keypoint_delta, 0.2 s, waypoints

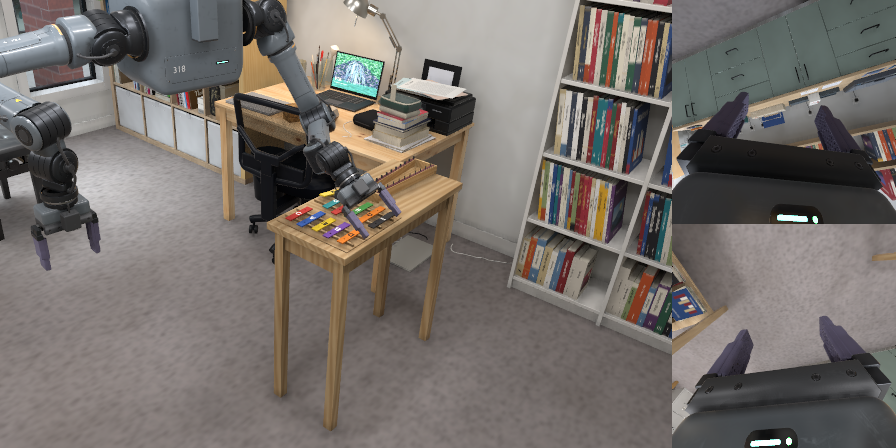R -518 704 1070, 0 100 0, 71 0 70, 94. L 155 737 1336, 62 60 -50, 77 -39 50, 94. Base. Camera 1808, 3 49 87, 100 -6 0

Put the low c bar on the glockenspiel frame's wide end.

R500500500 L521508536505447467514486492 B500500500
